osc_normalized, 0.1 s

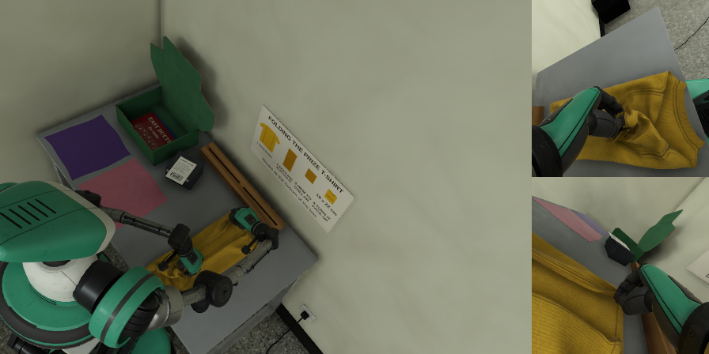R 584 -212 26, 13 43 -89, 26 85 45, 0, tips 18 48 121, 16 59 126, 4 51 123, -13 50 122, -27 52 109. L 304 -173 40, -3 34 -94, -6 94 35, 0, tips 17 -49 120, 19 -61 126, 3 -54 124, -13 -52 122, -27 -54 109. Base. Camera -166 -467 1534, 55 14 -82, 51 -84 19

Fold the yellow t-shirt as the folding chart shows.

[-0.011, -0.019, -0.002, 0.000, 0.000, 0.000, 1.00, 0.000, 0.000, 0.000, 0.000, 0.000, 0.000, 0.000, 0.000, 0.000, 0.000, 0.000, 0.000, 0.000, 0.000, 0.000, -0.005, -0.013, -0.002, 0.000, 0.000, 0.000, 1.00, 0.000, 0.000, 0.000, 0.000, 0.000, 0.000, 0.000, 0.000, 0.000, 0.000, 0.000, 0.000, 0.000, 0.000, 0.000, 0.000, 0.000, 0.000]
